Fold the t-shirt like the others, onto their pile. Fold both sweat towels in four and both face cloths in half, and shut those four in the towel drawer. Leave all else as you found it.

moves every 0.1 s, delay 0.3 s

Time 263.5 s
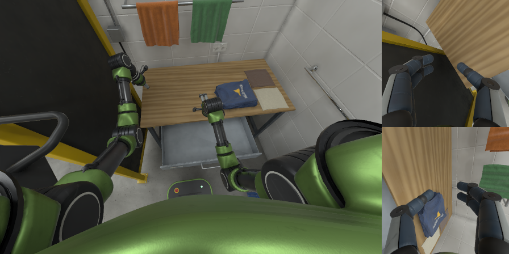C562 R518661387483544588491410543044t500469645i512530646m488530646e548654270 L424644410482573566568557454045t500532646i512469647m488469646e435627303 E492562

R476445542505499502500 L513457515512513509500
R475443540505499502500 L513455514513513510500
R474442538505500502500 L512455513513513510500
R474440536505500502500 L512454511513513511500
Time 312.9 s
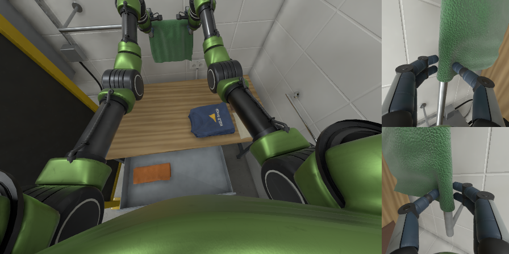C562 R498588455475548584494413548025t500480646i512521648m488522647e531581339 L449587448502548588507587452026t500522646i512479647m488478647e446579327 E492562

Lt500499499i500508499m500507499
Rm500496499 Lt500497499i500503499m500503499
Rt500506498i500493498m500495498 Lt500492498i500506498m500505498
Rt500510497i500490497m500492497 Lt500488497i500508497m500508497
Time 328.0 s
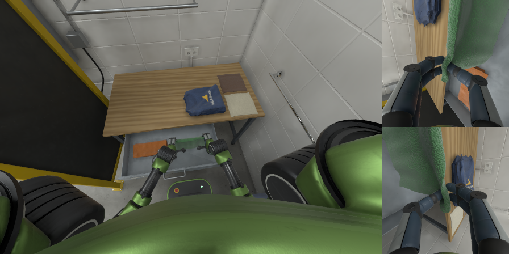C562 R525701335478557579492418557002t500491643i512509646m488511645e566650220 L472701327499557582508582443000t500508643i512491646m488491645e434653214 E492562

hold
hold
hold
hold
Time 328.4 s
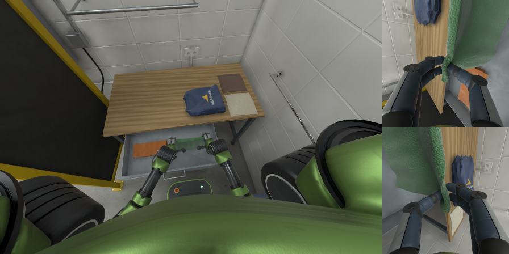C562 R525701335478557579492418557002t500491643i512509646m488511645e566650220 L472701327499557582508582443000t500508643i512491646m488491645e434653214 E492562

R499508503 L499508504499500500500
R499516508 L498516508
R498522513499500500500 L497522513
R498524515 L497524515499500500500
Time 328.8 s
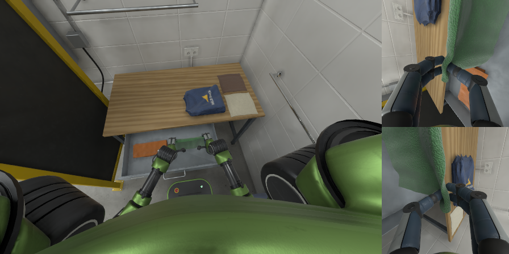C562 R525701335478557579492418557002t500491643i512509646m488511645e566650220 L472701327499557582508582443000t500508643i512491646m488491645e434653214 E492562

R497523517498500500500 L497523517498500500500
R497522519 L497522519
R497520520498500499500 L497520521498500500500
R497518522 L497519522498500500500
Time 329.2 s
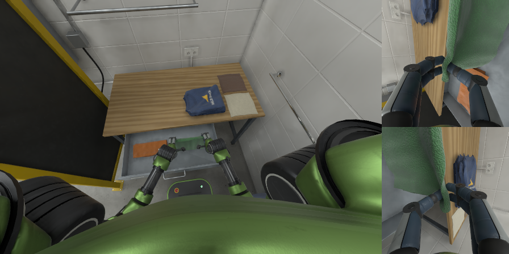C562 R525707338478557579492418557002t500491643i512509646m488511645e564651223 L472707330499558582508582443000t500508643i512491646m488491645e436654217 E492562

R497517523498500499500 L497517523498500500500
R497517523 L496517523498500500500
R497518523498500500500 L496518523
R497518523 L496518523498500499500
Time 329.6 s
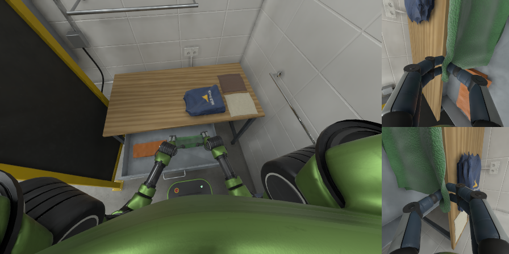C562 R524714344478559578492419559002t500491643i512509646m488511645e561654230 L471714337499559581508580441000t500508643i512491646m488491645e440655222 E492562

R497518522 L497518522
R497519522499500500500 L497519521
R497519521 L497519521
R497519521 L497519521
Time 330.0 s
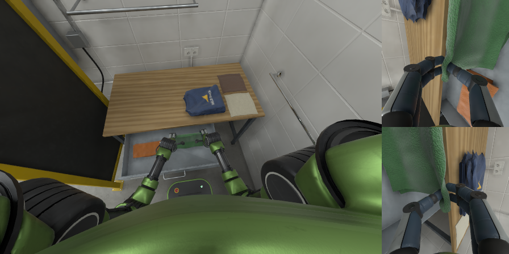C562 R523721352478561577491421560002t500491643i512509646m488511645e557656240 L470721345499561579508579439000t500508643i512491646m488491645e444656232 E492562

R497520520499500500500 L496520520499500500500
R497520520 L496520520
R497520520 L497520520
R497521520 L497521520
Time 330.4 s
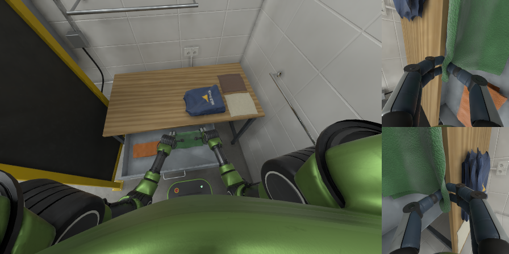C562 R522727359478561576491421561002t500491643i512509646m488511645e555656249 L469727352499561579509579439000t500508643i512491646m488491645e446656239 E492562

R497521519499500500500 L497521519
R497520518 L497520518499500500500
R498514513 L498514513
hold
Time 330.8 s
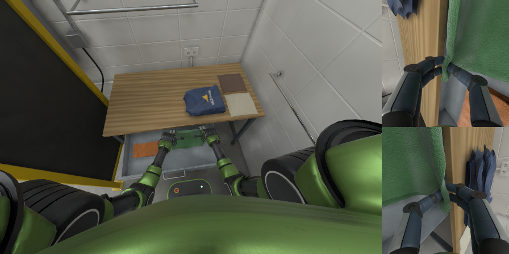C562 R521733365478562576491421561002t500491643i512509646m488511645e553656255 L468733358499562578509578438000t500508643i512491646m488491645e447656246 E492562

hold
hold
hold
L500500499
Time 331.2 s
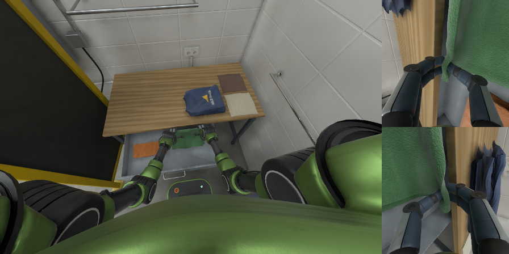C562 R520738370478562575491422562002t500491643i512509646m488511645e551655262 L467738362499563578509578437000t500508643i512491646m488491645e449654252 E492562

hold
hold
hold
hold
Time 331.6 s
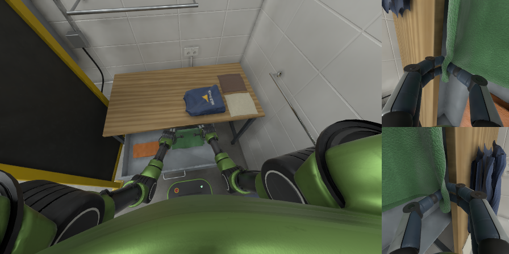C562 R520738370478562575491422562002t500491643i512509646m488511645e551655262 L467738363499563578509578437000t500508643i512491646m488491645e449655253 E492562

hold
hold
hold
hold
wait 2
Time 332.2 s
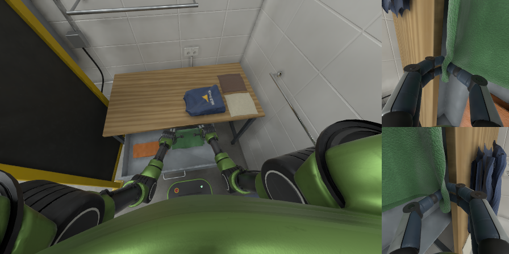C562 R520738370478562575491422562002t500491643i512509646m488511645e551655262 L467738363499563578509577437000t500508643i512491646m488491645e449654253 E492562

R500503492502500500500 L500502491502500500500
R500506485503500500500 L500505484504500500500
R500509478504500500500 L500509477505500501500
R501509476505500500500 L501510475506500501500
R501511475504500500500 L501511475505500501500
R501513477504500500500 L501513476505500500500
R502515478504500500500 L502514478504500500500
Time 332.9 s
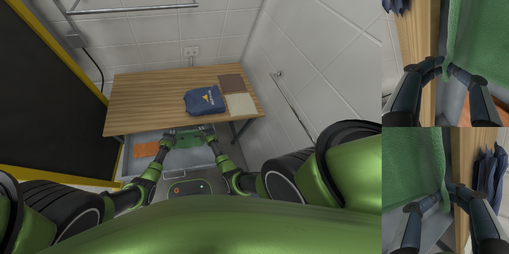C562 R520740366478560577491420560002t500491643i512509646m488511645e552656257 L467740358499560580508580440000t500508643i512491646m488491645e448655247 E492562

R502516478 L502516478503500500500
R503516478503500501500 L503516479503500501500
R503516478503500501500 L502517478
R503518479 L502518479502500500500
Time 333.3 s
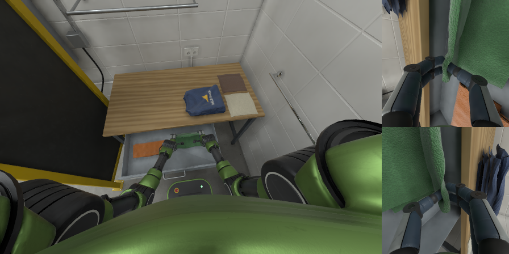C562 R520744359479557580491418556002t500491643i512509646m488511645e554656252 L468744352499556583508583444000t500508643i512491646m488491645e447656242 E492562

R502518480 L502518480502500500500
R502519481501500500500 L502519481
R502519483501500500500 L502519483502500500500
R502514487 L502514487
